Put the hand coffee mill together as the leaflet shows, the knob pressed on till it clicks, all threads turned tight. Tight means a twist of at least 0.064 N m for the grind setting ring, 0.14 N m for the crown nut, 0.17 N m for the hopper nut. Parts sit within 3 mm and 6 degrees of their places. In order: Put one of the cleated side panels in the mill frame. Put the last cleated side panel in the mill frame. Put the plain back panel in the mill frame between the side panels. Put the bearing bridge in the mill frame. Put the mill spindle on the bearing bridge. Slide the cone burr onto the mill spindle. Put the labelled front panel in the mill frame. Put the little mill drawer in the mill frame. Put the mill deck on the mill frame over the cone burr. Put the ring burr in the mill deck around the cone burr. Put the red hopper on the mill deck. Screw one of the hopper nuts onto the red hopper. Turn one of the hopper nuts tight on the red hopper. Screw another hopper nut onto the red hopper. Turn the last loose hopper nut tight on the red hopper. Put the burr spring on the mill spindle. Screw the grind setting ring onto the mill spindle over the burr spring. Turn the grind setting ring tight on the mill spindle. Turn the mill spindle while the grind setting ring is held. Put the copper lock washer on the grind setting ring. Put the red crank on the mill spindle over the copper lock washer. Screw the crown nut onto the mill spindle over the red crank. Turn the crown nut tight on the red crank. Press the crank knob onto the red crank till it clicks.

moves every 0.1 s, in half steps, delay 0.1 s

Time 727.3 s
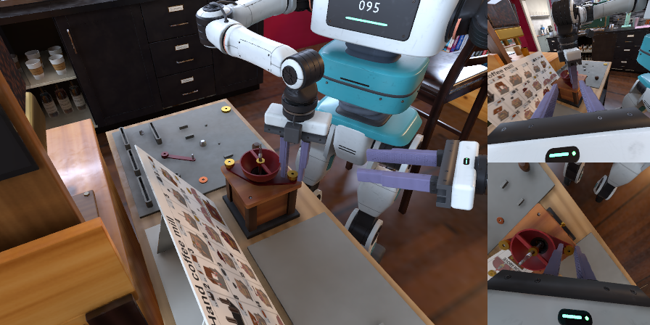C542 R524634387500600500596500472029e481567449 L553605364418529549552501585054e675579364

R500500500500462500500
hold
hold
R500500500500500500488
hold
hold
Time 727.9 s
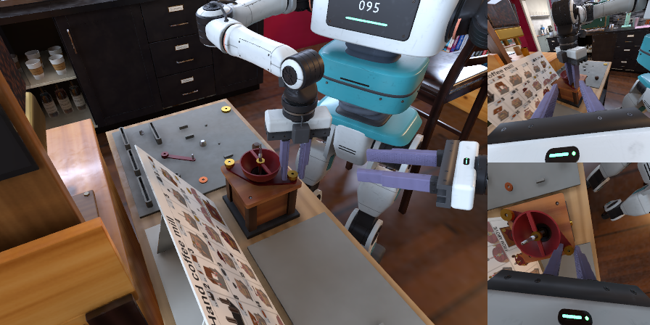C542 R524634387500600500600500508029e481566448 L553605364418529549552501585054e675579364

hold
hold
R500500500500502500492
R500500500500524500500
R500500500500566500500
R500500500500594500500
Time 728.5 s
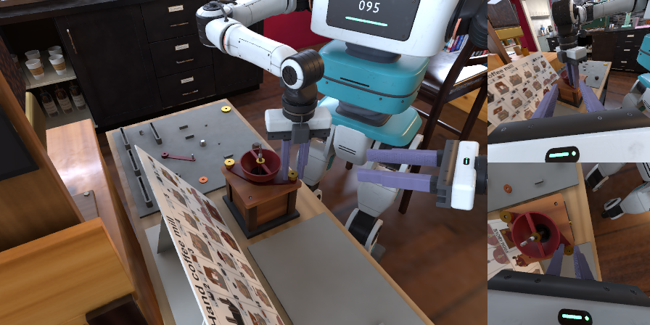C542 R524634387500600500600500500024e481566448 L553605364418529549552501585054e675579364

R500500500500600500500
R500500500500602500500
R499500501500602500500
R499500501501602501500
R499500501501602501500
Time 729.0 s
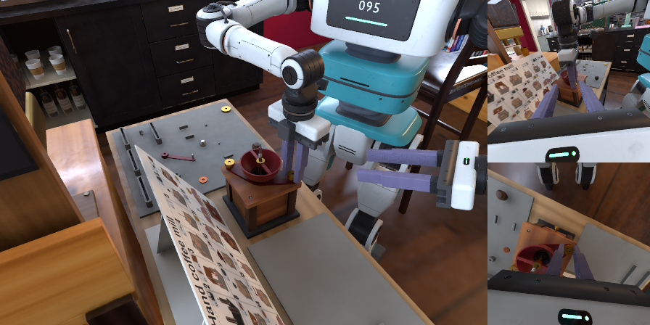C542 R524634387500600500559500420024e481567449 L553605364418529549552501585054e675579364

R499500501500602500500
R499500501500602500500
R497500503501604501500
R497500503501604501500
R497500503501602501500
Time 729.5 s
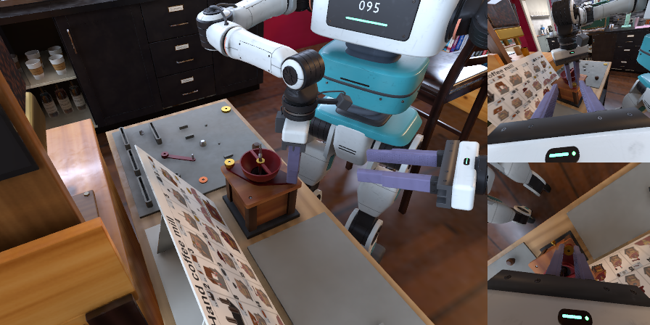C542 R524634387500600500466500406024e481569448 L553605364418529549552501585054e675579364

R497500503501602501500
R499500504501602501500
R499500504501602499500e500516503
R499500504501602499500
R499500504503602500500
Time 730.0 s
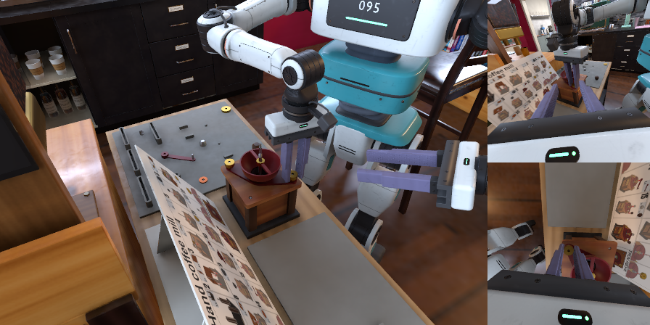C542 R524634387500600500403500476024e481571449 L553605364418529549552501585054e675579364

R499500504503602500500
R500500506501602501500
R502500504501602501500
R502500504503602500500
R502500504501602499500
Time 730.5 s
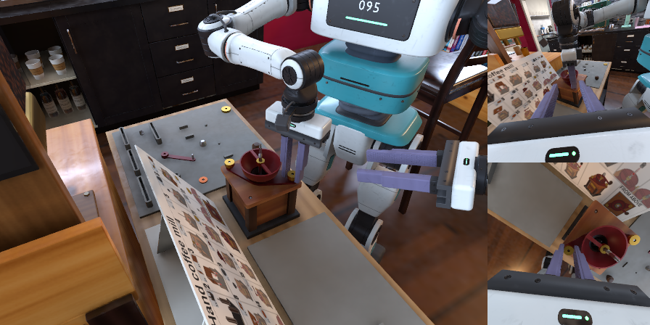C542 R524634387500600500426500567024e482573449 L553605364418529549552501585054e675579364

R502500504501602499500
R502500504503602500500
R502500504501602501500
R503500503500602500500
R501500501501602499500
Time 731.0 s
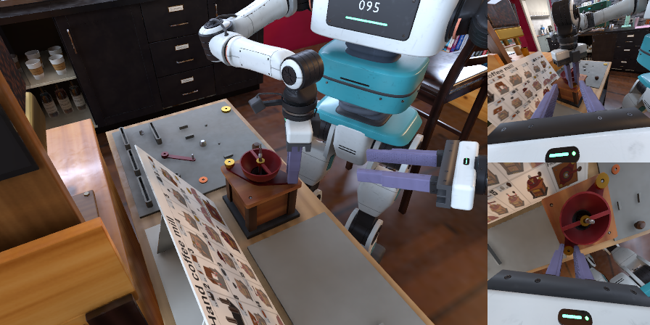C542 R524634387500600500515500599024e482576449 L553605364418529549552501585054e675579364

R501500501501578499500
R501500501501538499500
hold
hold
R501500501501500499510
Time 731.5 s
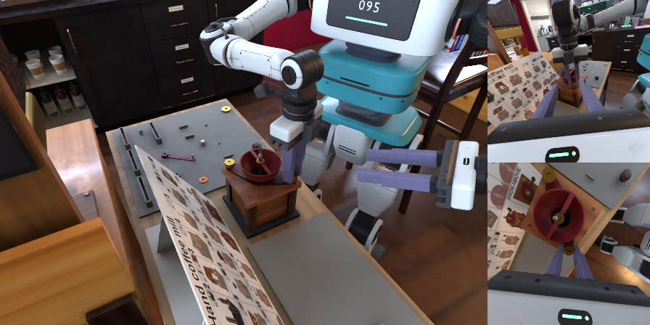C542 R524634387500600500565500576024e483578449 L553605364418529549552501585054e675579364

R501500501500500500505
hold
hold
hold
hold
R500500500501492499500
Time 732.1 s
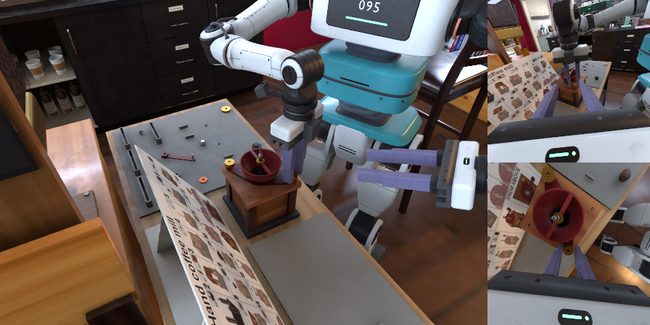C542 R524634387500600500565500576029e483578449 L553605364418529549552501585054e675579364

R500500500500456500500
R499500499500418500500
R500500500500400500500
R500500500500398500500
R500500500500398500500
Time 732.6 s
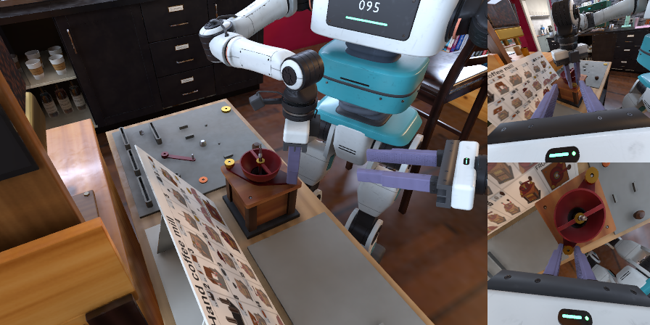C542 R524634387500600500508500600029e482576449 L553605364418529549552501585054e675579364

R500498500500398500500
R500500500500398500500
R500500500499398499500
R499500499499398499500
R500500500500398500500
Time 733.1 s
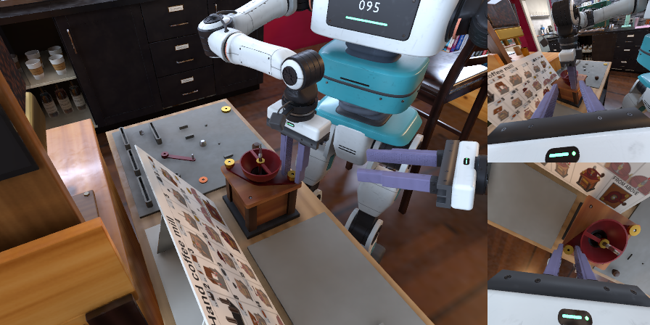C542 R524634387500600500422500562029e482573449 L553605364418529549552501585054e675579364

R500500500500398500500
R500500500500398500500
R500500500500398500500
R500500500500398500500
R500500500501398499500
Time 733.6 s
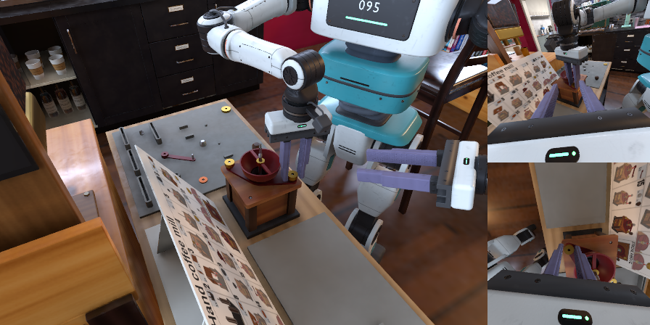C542 R524634387500600500405500470029e481571449 L553605364418529549552501585054e675579364

R500500500501398499500
R500500500499398499500
R500498500499396499500
R500498500500396500500
R500500500500398500500
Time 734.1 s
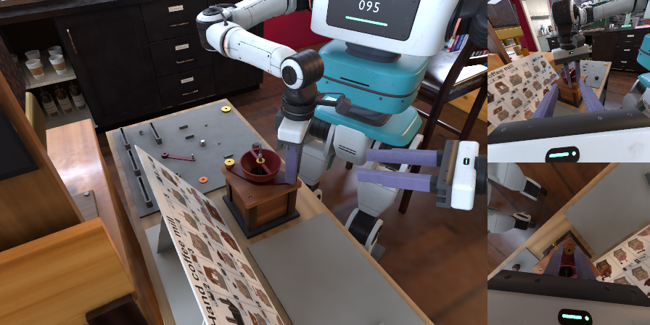C542 R524634387500600500473500404029e481569449 L553605364418529549552501585054e675579364

R500502500500398500500
R500500500500398500500
R500500500500398500500
R500500500500398500500
R500500500500398500500
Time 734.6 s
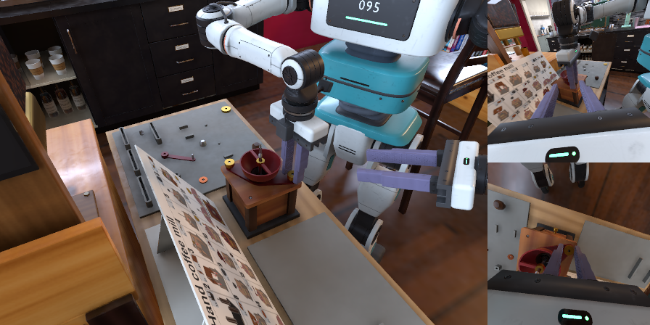C542 R524634387500600500565500424029e481567449 L553605364418529549552501585054e675579364

R500500500500398500500
R499500499500398500500
R499500499500406500500
R500500500500442500500
R501500501500480500500
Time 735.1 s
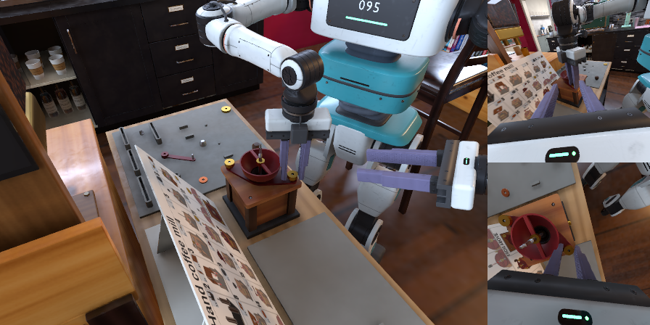C542 R524634387500600500600500504029e481566449 L553605364418529549552501585054e675579364

hold
R500500500500500500488
hold
hold
hold
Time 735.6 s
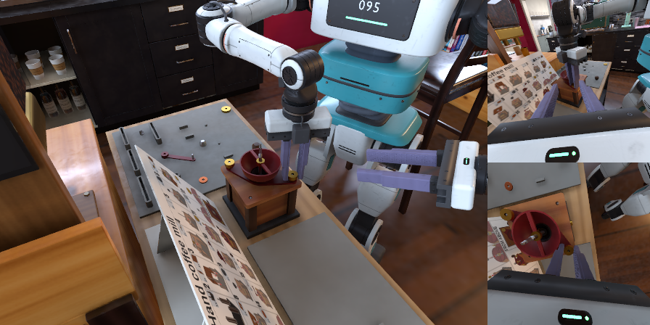C542 R524634387500600500600500508024e481566449 L553605364418529549552501585054e675579364

R500500500500508500500
R500500500500544500492
R500500500500582500500
R500500500500598500500
R500500500500602500500
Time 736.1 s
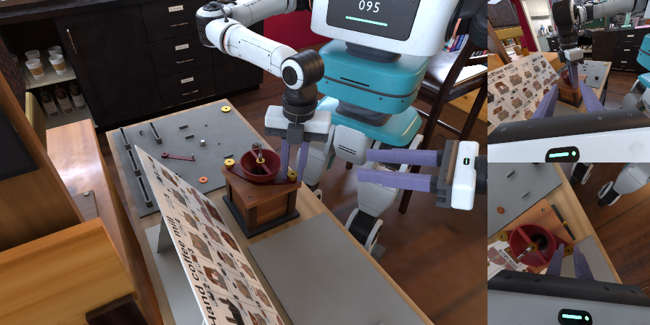C542 R524634387500600500594500466024e481566449 L553605364418529549552501585054e675579364

R499500501500602500500
R499500501500602500500
R499500501500604500500
R499500501500604500500
R499500501500602500500
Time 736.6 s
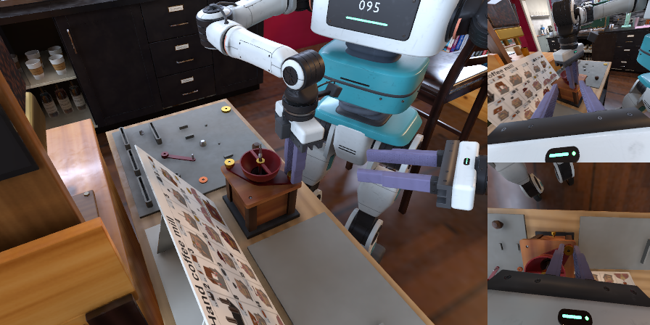C542 R524634387500600500524500403024e481568449 L553605364418529549552501585054e675579364

R499500501500602500500
R497500503500602500500
R497500503500602500500
R497500503501602499500
R499500504503602500500
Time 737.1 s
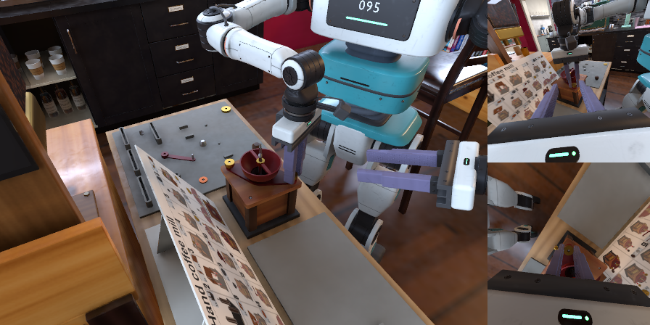C542 R524634387500600500433500426024e481569449 L553605364418529549552501585054e675579364

R499500504501604501500
R499500504501604501500e501514501
R499500504503602500500
R499500504503602500500
R499500504500602500500
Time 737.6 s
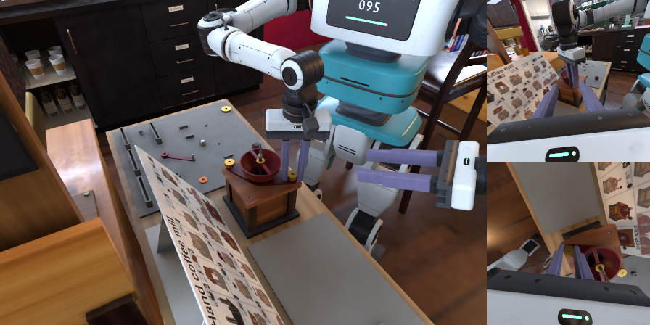C542 R524635387500600500401500515024e481572449 L553605364418529549552501585054e675579364

R500500506500602500500
R502500504503602500500
R502500504503602500500
R502500504501602499500
R502500504500602500500
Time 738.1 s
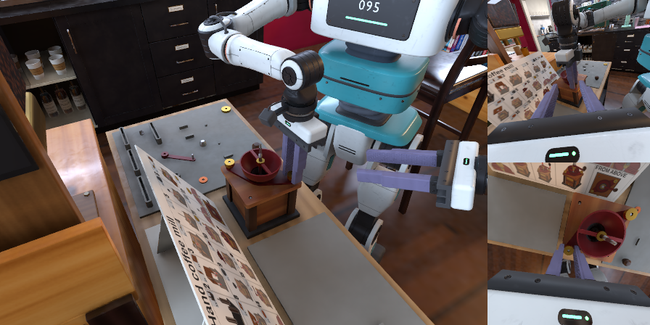C542 R524635387500600500457500590024e482574449 L553605364418529549552501585054e675579364

R502500504501602501500
R503500503501602499500
R501500501501602499500
R501500501501596499500
R501500501501558499500
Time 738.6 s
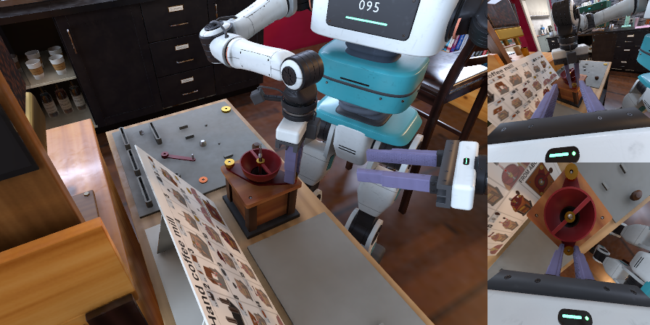C542 R524635387500600500551500586024e482577449 L553605364418529549552501585054e675579364

R501500501501520499500
hold
hold
R501500501501498499510
R501500501501498499505
hold
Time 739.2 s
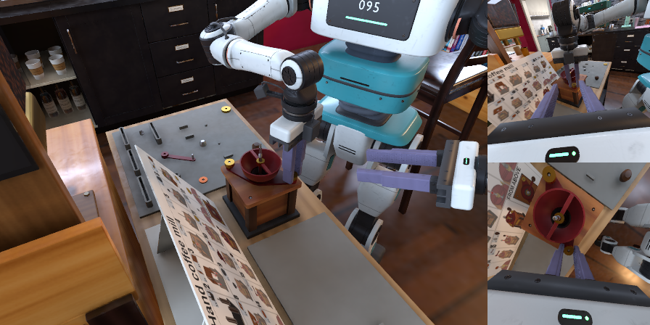C542 R524635387500600500565500576024e483578449 L553605364418529549552501585054e675579364

hold
hold
hold
R500500500500494500500
R500500500500458500500
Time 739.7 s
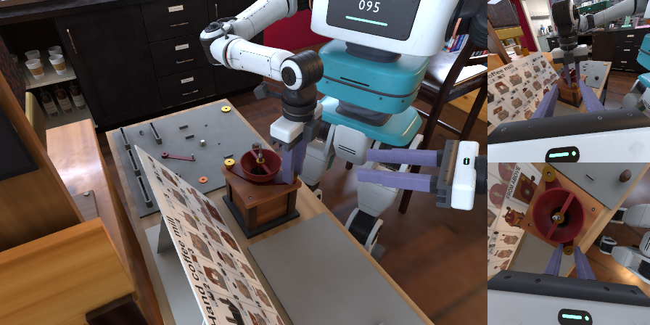C542 R524635387501600500564499577029e483578449 L553605364418529549552501585054e675579364

R500500500500418500500
R499498499500400500500
R499500499500398500500
R500500500500398500500
R501500501499398499500
